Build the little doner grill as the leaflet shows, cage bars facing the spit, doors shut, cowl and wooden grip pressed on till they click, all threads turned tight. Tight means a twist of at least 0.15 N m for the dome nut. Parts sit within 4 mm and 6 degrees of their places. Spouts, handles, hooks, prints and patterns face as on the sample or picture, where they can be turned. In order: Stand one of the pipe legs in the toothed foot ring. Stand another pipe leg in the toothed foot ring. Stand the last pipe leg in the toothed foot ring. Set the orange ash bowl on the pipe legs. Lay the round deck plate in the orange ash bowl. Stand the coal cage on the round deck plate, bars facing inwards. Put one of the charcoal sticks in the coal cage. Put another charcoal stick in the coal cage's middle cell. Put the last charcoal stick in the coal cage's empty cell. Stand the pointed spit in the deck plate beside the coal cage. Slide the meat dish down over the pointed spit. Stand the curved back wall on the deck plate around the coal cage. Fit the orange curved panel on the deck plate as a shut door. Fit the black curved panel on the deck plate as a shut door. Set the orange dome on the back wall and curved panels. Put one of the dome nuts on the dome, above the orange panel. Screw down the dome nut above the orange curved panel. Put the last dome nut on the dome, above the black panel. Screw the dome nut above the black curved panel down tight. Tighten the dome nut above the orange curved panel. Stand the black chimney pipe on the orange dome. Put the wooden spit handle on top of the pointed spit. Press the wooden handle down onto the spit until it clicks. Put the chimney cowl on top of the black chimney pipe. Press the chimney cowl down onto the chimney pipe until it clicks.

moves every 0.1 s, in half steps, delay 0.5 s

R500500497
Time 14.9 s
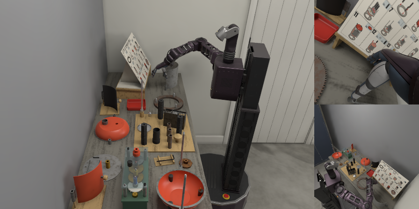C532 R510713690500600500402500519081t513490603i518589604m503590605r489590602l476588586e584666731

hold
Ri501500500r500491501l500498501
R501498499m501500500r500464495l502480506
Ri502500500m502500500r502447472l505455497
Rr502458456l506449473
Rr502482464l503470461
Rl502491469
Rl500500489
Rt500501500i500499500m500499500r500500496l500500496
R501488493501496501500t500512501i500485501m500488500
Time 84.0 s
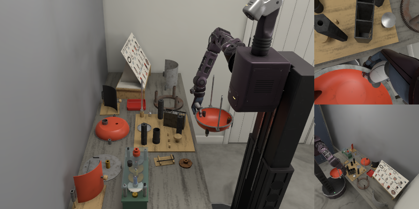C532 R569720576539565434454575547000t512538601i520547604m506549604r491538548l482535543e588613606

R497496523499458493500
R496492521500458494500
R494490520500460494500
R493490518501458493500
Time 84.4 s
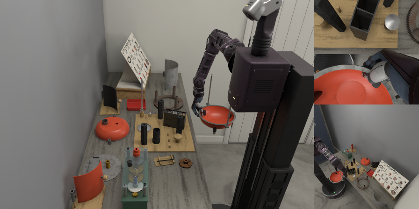C532 R572724584554566448442574533000t512538601i520547604m506549604r491538548l482536543e585615606

R490490518501458493500
R489488520501460493500
R489486520501460493500
R489484517501460493500
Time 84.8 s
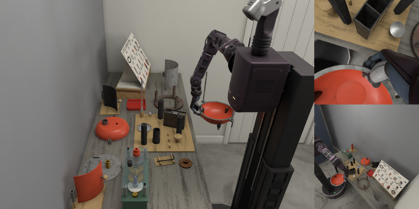C532 R572724590566566465434574515000t512538601i520547604m506549604r491538548l482536543e583616606

R489484517503460494500
R487484518503458494500
R487484518503458494500
R487482518503458494500
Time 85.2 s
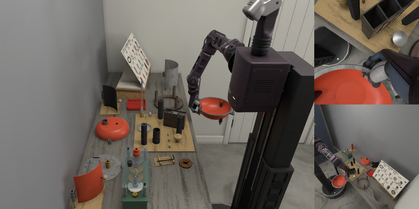C532 R571723595573567486432574496000t512538601i520547604m506549604r491538548l482536543e582616606

R486482517503460494500
R486482517503460494500
R486482517504460496500
R484480518506458494500
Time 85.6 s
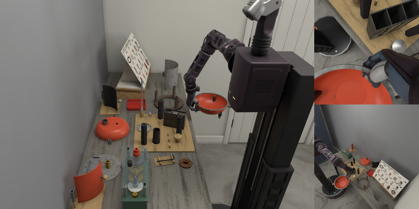C532 R569722600574567508436573477000t512538601i520547604m506549604r491538548l482536543e582616606

R484480518506458494500
R484480518504460496500
R484480518506460497500
R484478518506460497500
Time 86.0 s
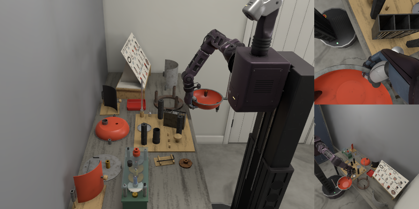C532 R566719605568567528445573459000t512538601i520547604m506549604r491538548l482536543e582616606

R484478518506460497500
R484478518506460497500
R484480518507460499500
R484480518507460499500
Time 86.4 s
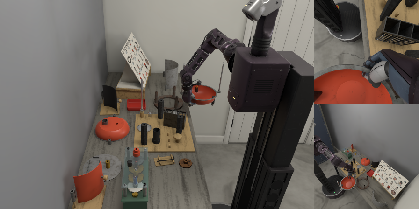C532 R563717610557568546459573445000t512538601i520547604m506549604r491538548l482536543e582615606

R484478521507460499500
R484478521507458499500
R484478521508458500500
R483478520507458501500
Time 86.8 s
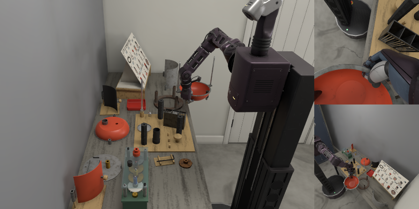C532 R559713615542568560476572435000t512538601i520547604m506549604r491538548l482536543e584614606

R483478523507460501500
R485478524507460501500
R485478524507460501500
R482480524506460503500
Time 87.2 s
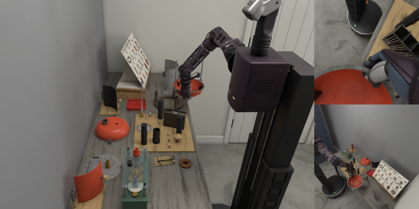C532 R556711620523568569495572431000t512538601i520547604m506549604r491538548l482536543e586612606

R483480523507460504500
R485482524507460504500
R485482524507462504500
R484486521507466504500
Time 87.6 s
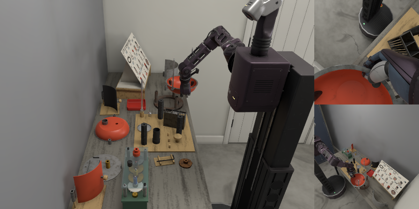C532 R552708626502568573515572432000t512538601i520547604m506549604r491538548l482536543e588611606

R486488520510470507500
R490492516509474508500
R493492513507480507500i494475485m498474482r500499499
R496496507506486506500
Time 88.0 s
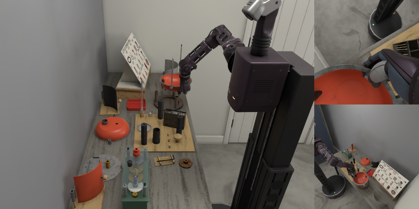C532 R547705631481569570533572439000t512538601i520547604m506549604r491538548l482536543e589610607

R496500504507490507500
R499500501507496510500
R501496499507498510500
hold
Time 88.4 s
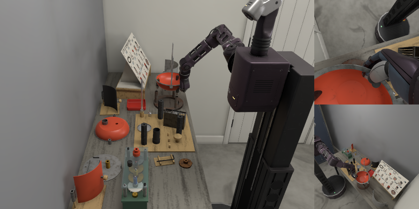C532 R544705636465567565545573448000t512538601i520547604m506549604r491538548l482536543e590609607

R503490497
hold
R500492497506502508500
hold
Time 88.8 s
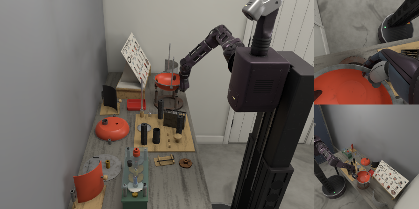C532 R543706637460566563548574453000t512538601i520547604m505549604r491538548l482536543e589610607

R501494499506500506500
R503494500504500501500
R501496501504500501500
R501496501504500501500
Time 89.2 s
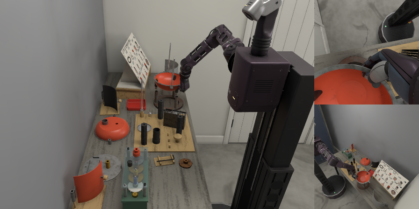C532 R543706637459565563547575453000t512538601i520547604m505549604r491537548l482536543e590609607

R501496501504500501500
R501496499504500501500
R501494499
hold
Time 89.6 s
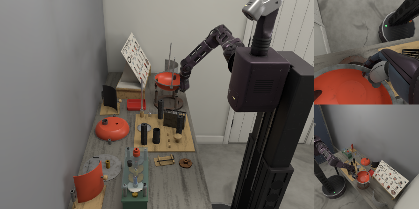C532 R543706637459565564547575453000t512538601i520547604m505549604r491537548l482536543e589610607

hold
hold
hold
R500490500
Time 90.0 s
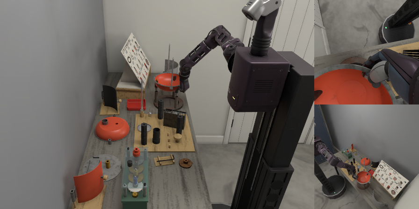C532 R543707638461567563549573453000t512538601i520547604m505549604r491537548l482536543e588611607

R499488501
hold
R501490499
hold
hold
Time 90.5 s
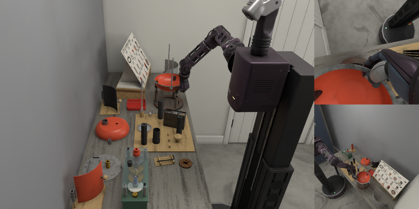C532 R543707638461567564549573453000t512538601i520547604m505549604r491537548l482536543e588611607

R503496494504500504500
R504498493503500503500
hold
hold
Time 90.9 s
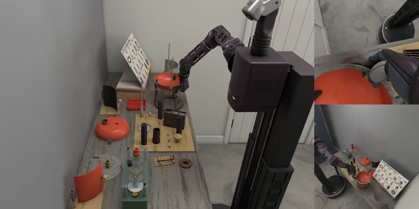C532 R543707639461567564549573453000t512538601i520547604m505549604r491537548l482536543e588611607

hold
R501494496
R501498496
R501502496
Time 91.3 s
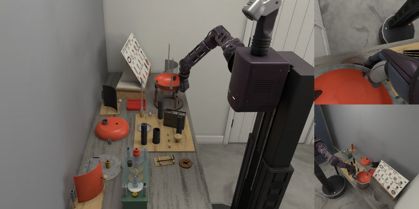C532 R543707638462567563550573453000t512538601i520547604m505549604r491538548l482536543e587611606

R500502497504502504500
R501500499
R503500497
R503502497
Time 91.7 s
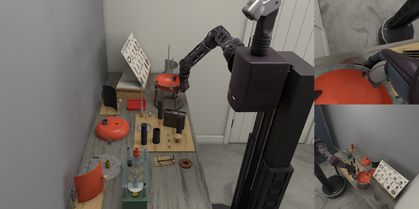C532 R543707638462568563550572453000t512538601i520547604m505549604r491538548l482536543e587611606

R501502496
R501500496
hold
R501492499
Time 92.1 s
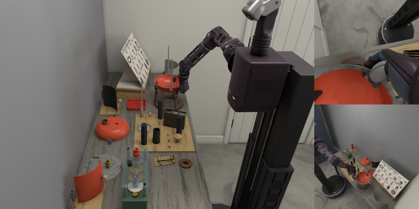C532 R543709638463568563551572452000t512538601i520547604m505549604r491538548l482536543e586612606

hold
hold
R501498499
R501504499
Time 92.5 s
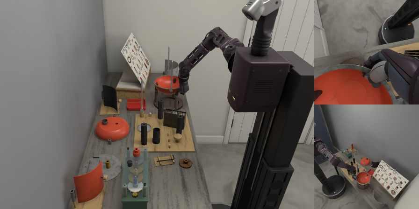C532 R543711638463568563551572452000t512538601i520547604m505549604r491538548l482536543e585613606

R503508497
R501506496504498507500
R501506499
R501504499
hold
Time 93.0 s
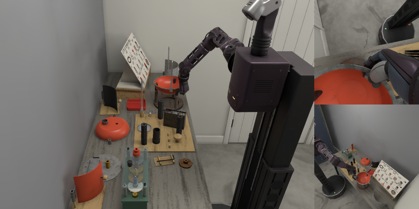C532 R543712638463568563550572452000t512538601i520547604m505549604r491538548l482536543e584613606

hold
Rt507529483m498475482
hold
hold
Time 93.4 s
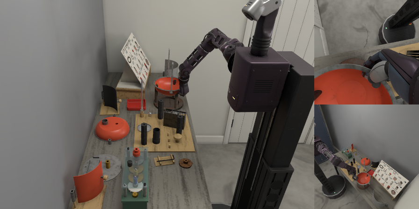C532 R543715638462568563550572453000t512538601i520547604m505549604r491537548l482536543e583615606

R501494496
hold
hold
hold
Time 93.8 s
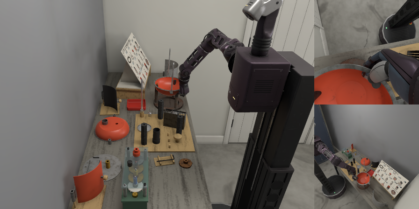C532 R543715638462568563550572453000t512538602i520546604m505548604r491537547l482536543e582615606

R503492494
hold
hold
hold
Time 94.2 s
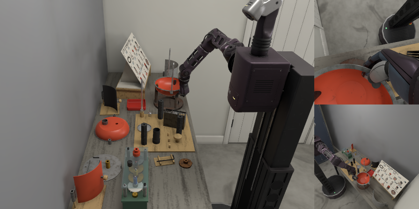C532 R544715638462568563550572453000t512538602i520546604m506548604r491537547l482536543e583615606

hold
R503492494
hold
hold
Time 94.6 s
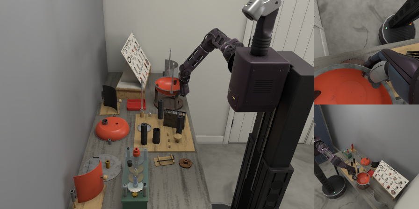C532 R544715637462568563550572453000t512538602i520546604m506548604r491537548l482536543e583614606

R501492496
R500498497500500500500t506527485i495478487m498478484
R499500501t503513494i497489495m499489494
R497502506t500499500i500501500m500501500
R497502506t500498500i501503500m500503500
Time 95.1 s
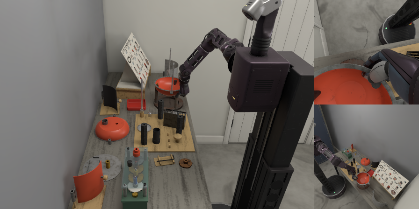C532 R544715637462568563550572453000t512538602i520546604m506548604r491537548l482536543e583614606

Rt500497500i501505500m500505500
Rt500485501i501514501m500513501r500498502l500499501
Rt501479501i500515501m500514501r500499503l501498503
R500498497t501484501m500509501r500498506l501498505
